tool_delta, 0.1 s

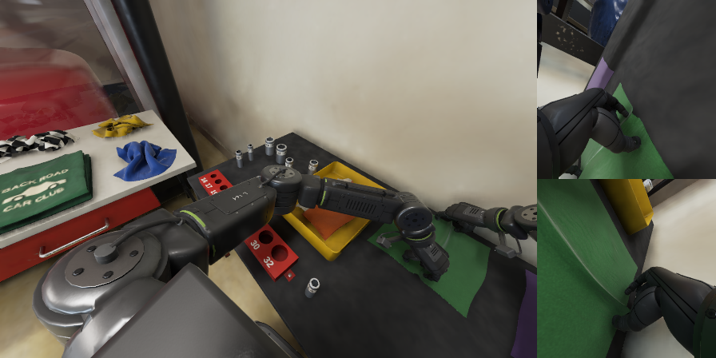R 579 504 316, 28 94 20, -58 0 82, 25, tips 12 15 104, 12 68 106, 5 37 57, -8 34 51, -17 33 47. L 397 504 183, 21 97 15, -59 0 81, 23, tips 12 -15 104, 13 -64 105, 6 -37 62, -8 -34 55, -18 -33 50. Base. Head 36 44. Camera 516, 0 69 72, 100 0 0

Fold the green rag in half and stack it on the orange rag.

R501499505500500500481t502512498i502485498m500500498r500500498l500500498 L500501504500500500504t502502500i500496500m500500499l499500499 B500500500
